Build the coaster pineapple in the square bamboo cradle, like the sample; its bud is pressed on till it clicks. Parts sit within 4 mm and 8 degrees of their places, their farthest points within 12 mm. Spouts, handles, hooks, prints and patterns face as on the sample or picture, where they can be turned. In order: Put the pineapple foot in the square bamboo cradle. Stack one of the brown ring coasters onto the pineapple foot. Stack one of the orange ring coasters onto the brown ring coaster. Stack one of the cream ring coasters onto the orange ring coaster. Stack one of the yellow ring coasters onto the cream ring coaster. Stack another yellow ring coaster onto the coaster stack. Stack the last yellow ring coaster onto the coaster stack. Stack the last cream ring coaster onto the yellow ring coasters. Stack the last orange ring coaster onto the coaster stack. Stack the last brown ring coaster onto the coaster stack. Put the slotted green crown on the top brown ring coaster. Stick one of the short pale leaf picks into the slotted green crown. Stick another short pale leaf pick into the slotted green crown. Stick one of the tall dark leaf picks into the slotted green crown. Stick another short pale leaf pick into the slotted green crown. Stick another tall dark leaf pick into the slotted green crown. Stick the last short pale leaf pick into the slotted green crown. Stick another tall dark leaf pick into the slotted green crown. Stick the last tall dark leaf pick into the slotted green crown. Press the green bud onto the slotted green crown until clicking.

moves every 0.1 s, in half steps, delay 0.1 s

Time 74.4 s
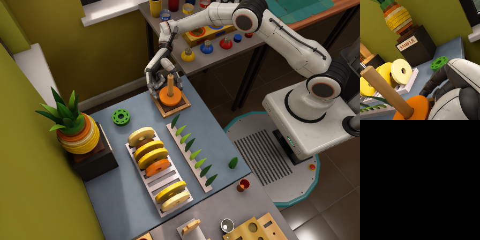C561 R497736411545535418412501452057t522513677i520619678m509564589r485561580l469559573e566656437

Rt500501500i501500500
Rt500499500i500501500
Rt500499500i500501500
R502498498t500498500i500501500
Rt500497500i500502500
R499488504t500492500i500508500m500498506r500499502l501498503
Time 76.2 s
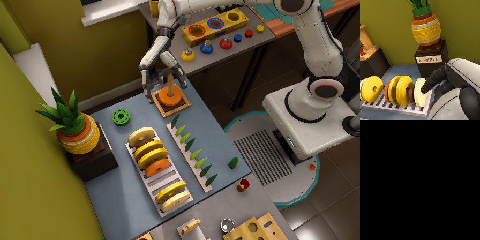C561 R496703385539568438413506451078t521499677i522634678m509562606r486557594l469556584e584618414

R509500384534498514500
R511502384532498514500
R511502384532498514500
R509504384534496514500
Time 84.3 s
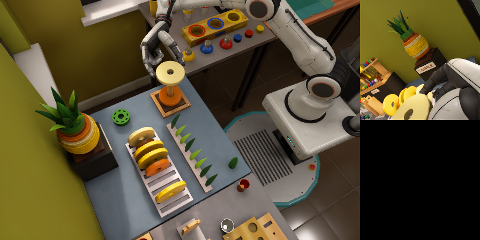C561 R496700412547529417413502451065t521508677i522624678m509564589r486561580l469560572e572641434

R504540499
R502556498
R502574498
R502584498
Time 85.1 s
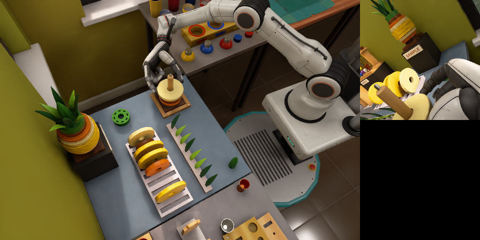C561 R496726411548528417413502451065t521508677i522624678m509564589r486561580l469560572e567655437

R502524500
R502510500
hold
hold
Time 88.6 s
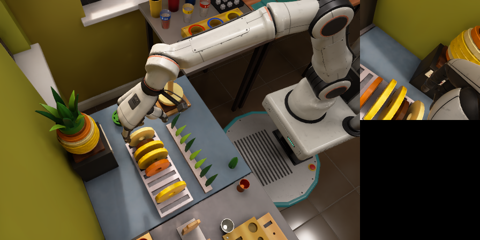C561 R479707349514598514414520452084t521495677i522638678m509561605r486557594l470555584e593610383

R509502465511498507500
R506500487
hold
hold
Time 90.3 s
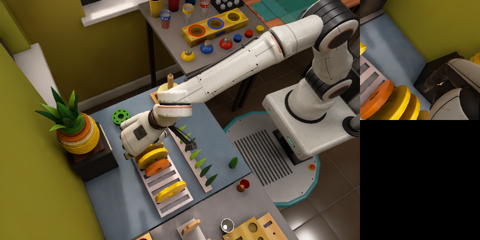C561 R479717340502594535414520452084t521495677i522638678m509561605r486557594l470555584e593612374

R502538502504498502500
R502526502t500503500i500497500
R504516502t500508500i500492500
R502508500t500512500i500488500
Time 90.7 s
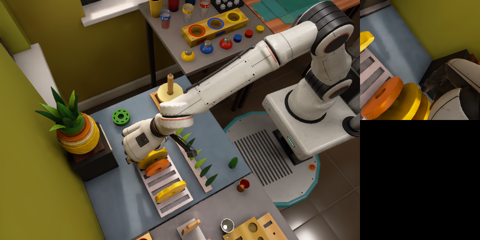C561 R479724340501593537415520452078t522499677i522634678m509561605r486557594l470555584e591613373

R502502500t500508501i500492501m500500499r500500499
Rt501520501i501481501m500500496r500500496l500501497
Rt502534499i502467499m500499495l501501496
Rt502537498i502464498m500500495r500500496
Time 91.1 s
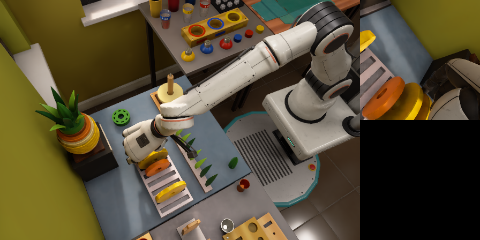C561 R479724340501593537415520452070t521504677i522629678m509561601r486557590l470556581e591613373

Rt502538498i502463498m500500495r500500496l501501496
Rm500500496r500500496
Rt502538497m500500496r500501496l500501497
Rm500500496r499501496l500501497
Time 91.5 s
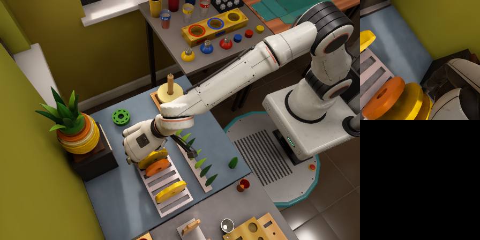C561 R479724340501593537415520452069t521504677i521628678m509561596r486557586l470557578e591613373

R500498502m500500496r499501496l500501497
R500488502m500501496r499501496l500501497
R502472502
R502448502498502500500t502537498m500502498r500502498l500501498
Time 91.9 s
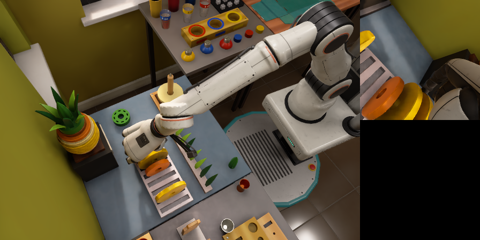C561 R479723340501593537415520452069t521505677i521629678m509562591r486558581l469559574e591613373

R501430504494502497500
R503420521483504494500
R507418541473506489500m500501499r499502499
R510430562468506486500
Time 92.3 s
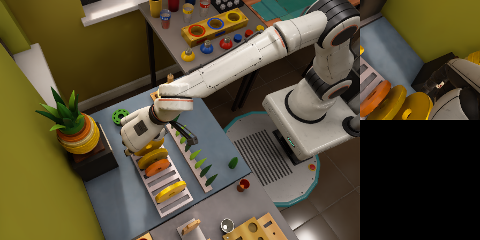C561 R480708343505596529414519452070t521505677i521629678m509564589r486560580l469559572e595610377

R513450570466506486500
R516464579464506483500
R516472583464506483500
R517478585466506484500
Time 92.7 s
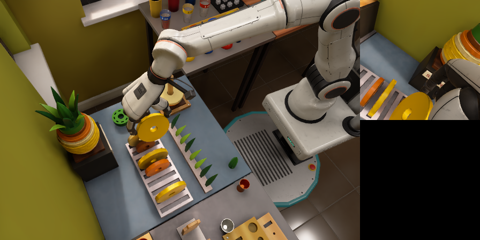C561 R484699356516599504414516451070t521505677i521629678m509564589r485561579l469559572e599606387

R519482585466506485500
R519486587466506485500
R519488589464506483500
R517490585464504483500
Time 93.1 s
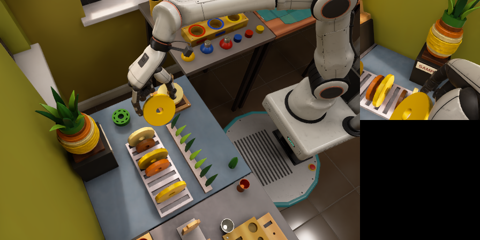C561 R489695375527593474413511451070t521505677i521629678m509564589r485561579l469559572e597607399

R518492583466504484500
R518494581466504484500
R514494576466502484500
R513498570464502483500
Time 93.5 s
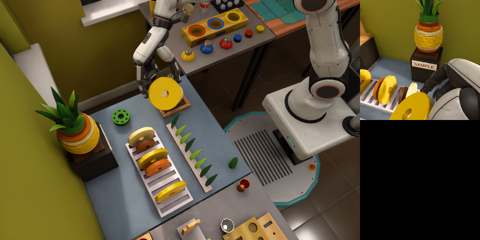C561 R492692389534582453413508451070t521505677i521629678m509564589r485561579l469559572e593610407

R512500566464502483500
R512500564464502483500
R511500558466502484500
R508504551466500484500
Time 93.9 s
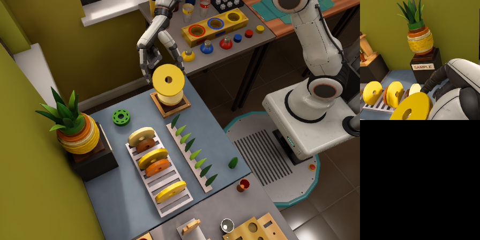C561 R495691402541563433413505451070t521505677i521629678m509564589r485561579l469559572e585619418

R504506547466500486500
R503506541468500486500
R504504533470500486500
R503502521477500491500
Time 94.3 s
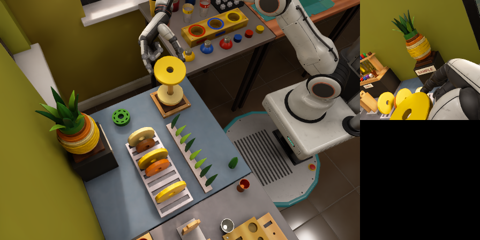C561 R495691411545540421413502451070t521505677i521629678m509564589r485561579l469559572e577631429

R503502510487500494500
R501498504494500497500
hold
hold
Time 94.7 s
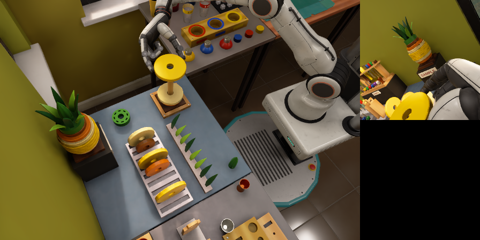C561 R495691413547531417413501451070t521505677i521629678m509564589r485561579l469559572e575637432

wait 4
R505496495
hold
hold
hold
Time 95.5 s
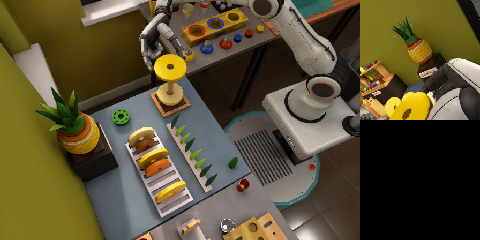C561 R495691412547531417413501451070t521505677i521629678m509564589r485561579l469559572e575636432

R502510500498500500500
R502522500
R502532500498500500500
R504534499498500500500t501537498
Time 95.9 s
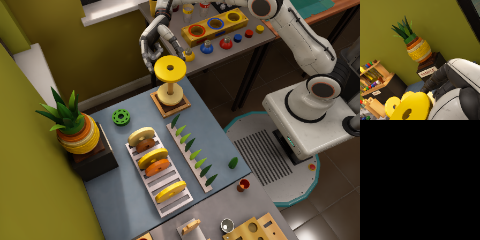C561 R495693413547531417413500451070t521505677i521629678m509564589r485561579l469559572e574638433

R504534499
R504530499
R502528498
R502532498
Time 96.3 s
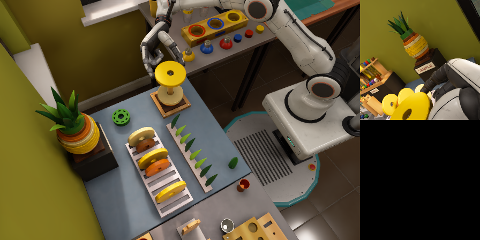C561 R496701413547529417413500451070t520505677i521629678m509564589r485561579l469559572e572641434

R502548500
R502566500
R502574498
R502572496
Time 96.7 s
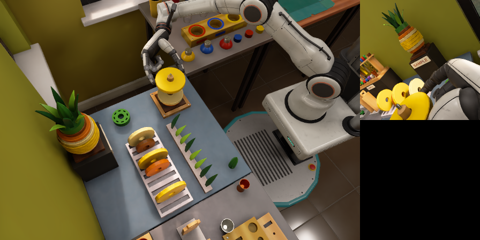C561 R495712413547530417413500451070t520505677i521629678m509564589r485561579l469559572e570647436

R504562499
R504544501
R502530500
R502522498
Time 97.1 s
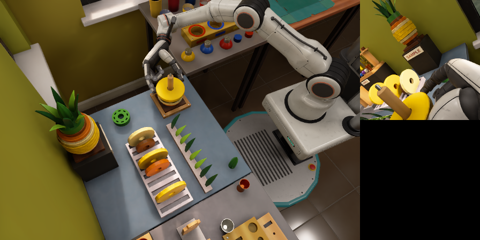C561 R496726413547529417413500451070t520505677i521629678m509564589r485561579l469559572e567656438

R502510498
hold
hold
hold
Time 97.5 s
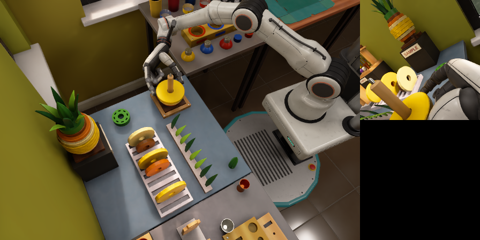C561 R496728412547529417413500451071t521505677i521629678m509564589r485561579l469559572e566657438

Rt501528499i502472499
R502500498t500510501i500490501
Rt500499500i500501500
Rt500499500i500501500
Rt500499500i500502500
R502496500t500499500i500502500
R499488504t500495500i500505500m500499503r500499502l500499502
R497476508t500494500i500505500m500499508
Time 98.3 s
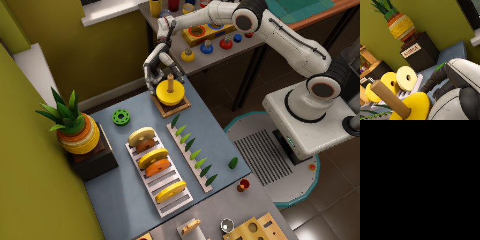C561 R496729413547530417413500451075t521501677i521632678m509564589r485561579l469559572e566657438

R499460504506500503500i500504500m500499508r500497508l501497507
R502446496513500506500m500500509r500498505l501499504
R504426482523500509500m500499508r501496506l501498507
R506416470531498512500m500499506r501498505l501499506
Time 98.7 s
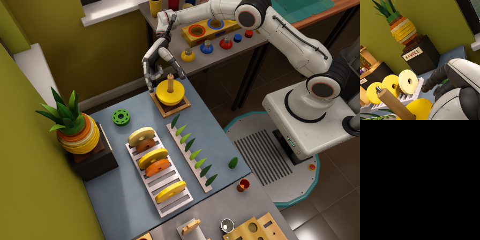C561 R495721413546534418413501451084t521495677i521638678m509563598r485558586l469557578e568651436

R505414460533498512500m500499504l501499505
R504420452534498515500r500500503
R503432448534498515500r499501502
R499440441534498515500r499501502
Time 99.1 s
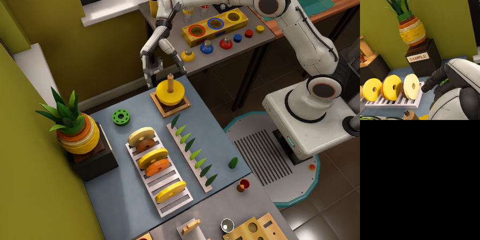C561 R495706406543556429413504451083t521495677i521638678m509562605r486556591l470555584e578629426

R498452435535498513500
R495462429534496514500
R494472423534496514500
R491482416534496514500
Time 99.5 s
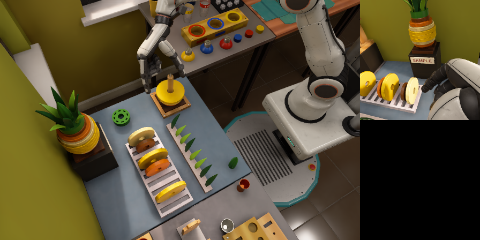C561 R494696394537576447413508451083t521495677i521638678m509562605r486557593l470556584e588614412

R487492410534496514500
R486504403534496514500
R486512401534496514500
R485516399534496516500
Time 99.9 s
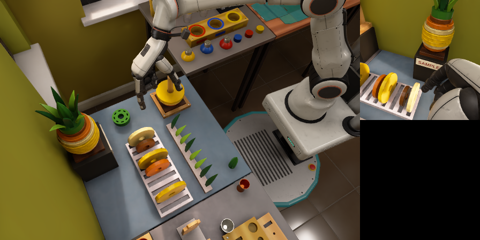C561 R490696376530591471414513451083t521495677i521638678m509562605r486557593l470556584e596608400

R485520397534496516500
R485522397534496516500
R487524399534494514500
R491526400532494514500
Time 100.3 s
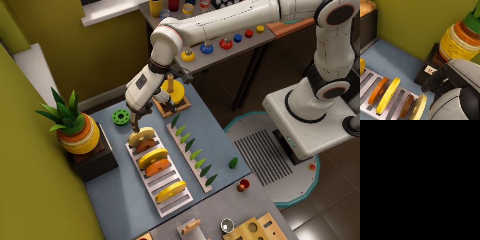C561 R486701355521598496414517452083t521495677i521638678m509562605r486557593l470556584e598606389

R494528406530494514500
R498526419527494513500
R499520443519496510500
R502514466511498507500
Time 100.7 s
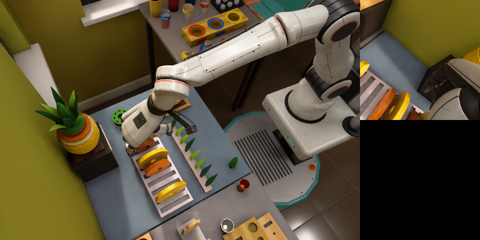C561 R483707335511597522414520452083t521495677i521638678m509562605r486557593l470556584e595610376

R502506488
R502502498
R502500502500498500500
hold
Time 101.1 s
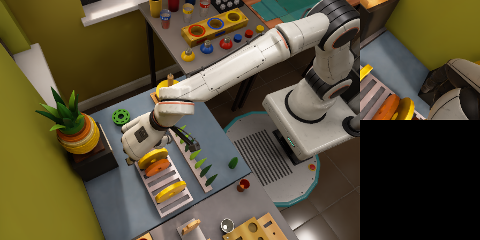C561 R483708332508596525414520453083t521495677i521638678m509562605r486557593l470556584e595610375

R502498502500500500500
hold
R502500502
R502506502502500502500
R504514501508498503500
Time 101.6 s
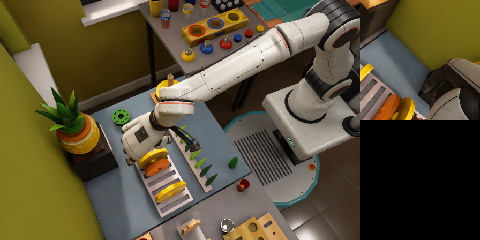C561 R483709332508596526414520452083t521495677i521638678m509562605r486557593l470556584e595610375

R506530501513498506500
R506544501515498510500
R504550501513498508500
R504546501507498505500
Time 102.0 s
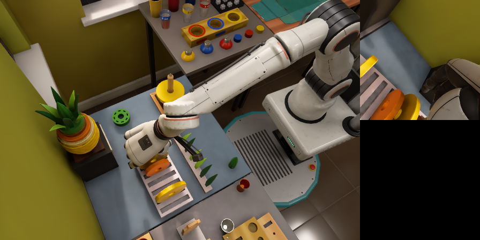C561 R483717333503593535414520453083t521495677i521638678m509562605r486557593l470556584e594611372

R502538502504498502500
R502526502t500501500i500498500
R502516502t500507500i500493500
R502510502t500510500i500489500
